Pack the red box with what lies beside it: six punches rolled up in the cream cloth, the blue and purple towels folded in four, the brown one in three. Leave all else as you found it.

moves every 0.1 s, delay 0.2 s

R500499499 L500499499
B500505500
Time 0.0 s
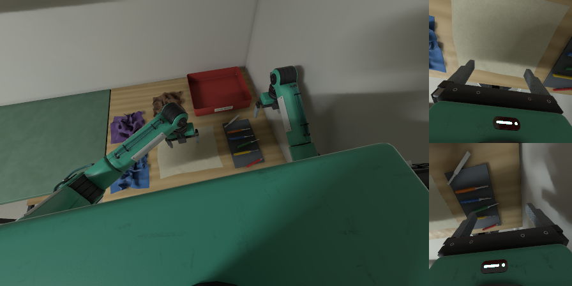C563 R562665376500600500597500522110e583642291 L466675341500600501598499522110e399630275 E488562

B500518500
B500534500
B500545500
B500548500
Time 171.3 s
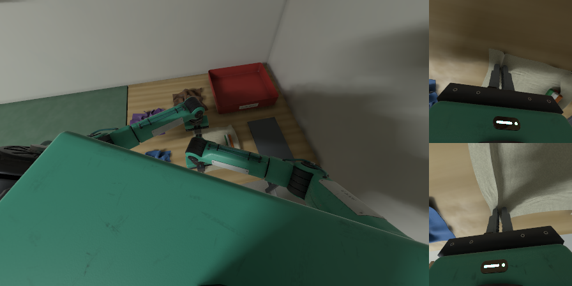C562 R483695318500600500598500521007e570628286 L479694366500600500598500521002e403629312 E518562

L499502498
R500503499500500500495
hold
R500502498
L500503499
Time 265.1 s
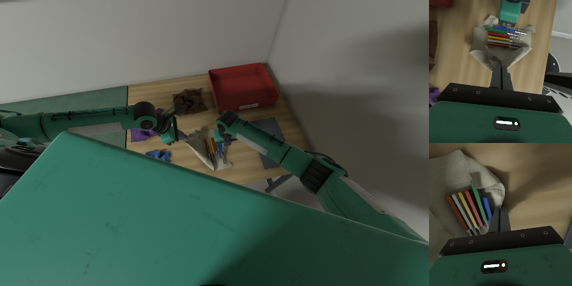C562 R512695349500600500598500521002e581624287 L470659340549587510520500402002e359589301 E518562

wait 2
R500497498
R499495498500500501500
R499493499
R499493499500500502500
R499492499500500502500
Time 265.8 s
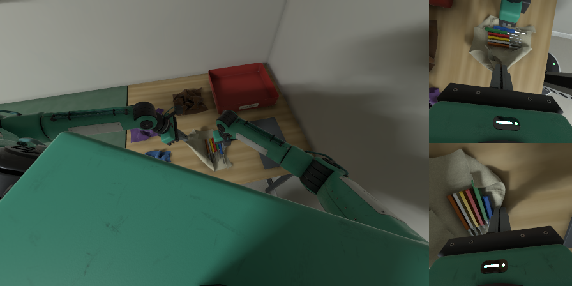C562 R512694348499600500598501521002e581624287 L470659340549587510520500402002e359589301 E518562

R498491498499500503500
R498490498
R498490498499500503500
R497489498500500503500
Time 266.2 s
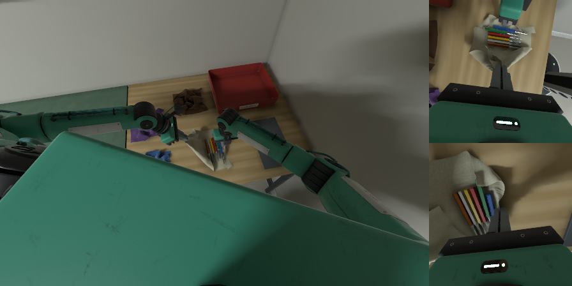C562 R511691348496600500598504521002e582624287 L470659340549587510520500402002e359589301 E518562

R496489498500500503500
R495489497499500503500
R495489498499500503500
R495490498500500503500
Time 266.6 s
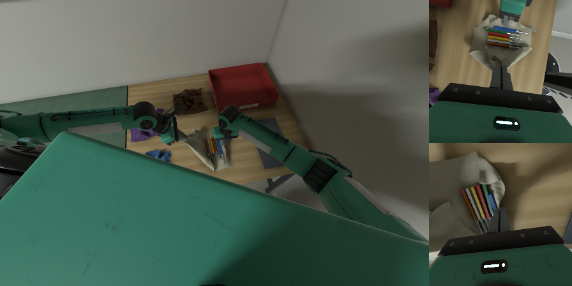C562 R509687348492600499597508521002e583624287 L470659340549587510520500402002e359589301 E518562

R495489498500500503500
R495489497499500503500
R494489497499500503500e501497503
R494491497500500503500e501497503
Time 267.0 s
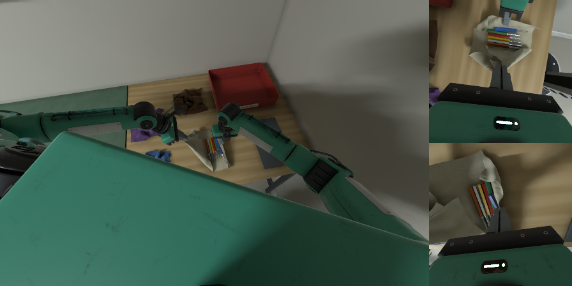C562 R507683347488599498597512521002e583623287 L470659340549587510520500402002e359589301 E518562

R495491498500500503500
R495491498499500503500
R494491497500500503500
R495493497500500502500
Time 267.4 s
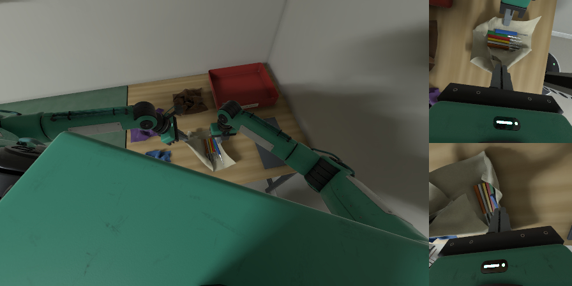C562 R504679347484599497596516521002e584623288 L470659340549587510520500402002e359589301 E518562

R496494498500500502500
R497494499
R498495498500500502500
R499496498
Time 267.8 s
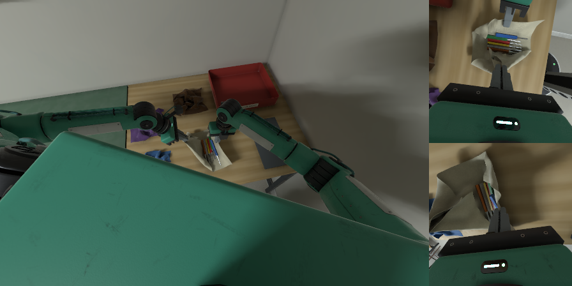C562 R502677346481598496596519521002e584623288 L470659340549587510520500402002e359589301 E518562

hold
R500498499500500500500
hold
R501498499
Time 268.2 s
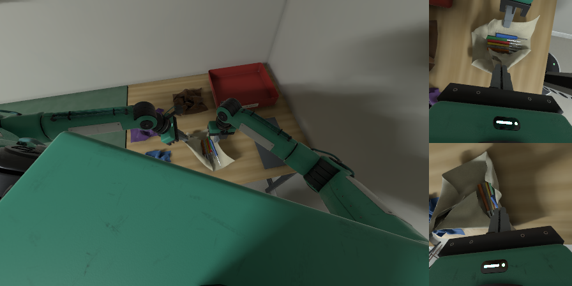C562 R501676346479598496596521521002e583623288 L470659340549587510520500402002e359589301 E518562

hold
hold
hold
hold
